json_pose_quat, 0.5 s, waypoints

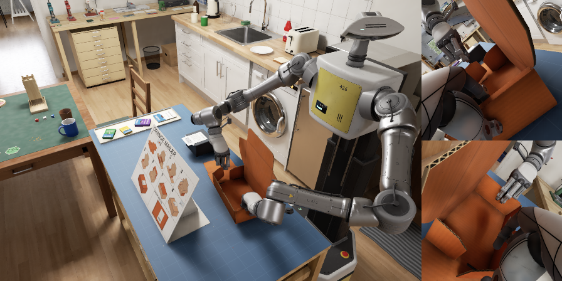R 562 -154 95, 5 -1 -100, 11 99 0, 28, tips 15 20 122, 16 81 123, 7 47 80, -11 44 71. L 575 105 49, 1 -25 -97, 13 96 -24, 3, tips 17 -43 133, 25 -63 135, 6 -63 134, -11 -47 60. Base. Camera 1076 748 992, -37 -72 -59, -89 46 -1
{"right": {"position": [0.562, -0.154, 0.095], "rotation": [0.025, 0.056, 0.998, -0.003], "gripper": 0.028, "thumb": [0.015, 0.020, 0.122], "index": [0.016, 0.081, 0.123], "middle": [0.007, 0.047, 0.080], "ring": [-0.011, 0.044, 0.071]}, "left": {"position": [0.575, 0.105, 0.049], "rotation": [0.012, 0.067, 0.990, -0.123], "gripper": 0.003, "thumb": [0.017, -0.043, 0.133], "index": [0.025, -0.063, 0.135], "middle": [0.006, -0.063, 0.134], "ring": [-0.011, -0.047, 0.060]}, "base": [0.000, 0.000, 0.000]}

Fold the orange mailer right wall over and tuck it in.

{"right": {"position": [0.566, -0.155, 0.080], "rotation": [0.024, 0.056, 0.998, -0.003], "gripper": 0.022, "thumb": [0.016, 0.024, 0.122], "index": [0.016, 0.077, 0.122], "ring": [-0.011, 0.044, 0.070]}, "left": {"position": [0.572, 0.105, 0.036], "rotation": [-0.007, 0.062, 0.991, -0.120], "gripper": 0.000, "thumb": [0.022, -0.079, 0.113], "index": [0.022, -0.045, 0.127], "middle": [0.005, -0.046, 0.125], "ring": [-0.011, -0.046, 0.061]}}
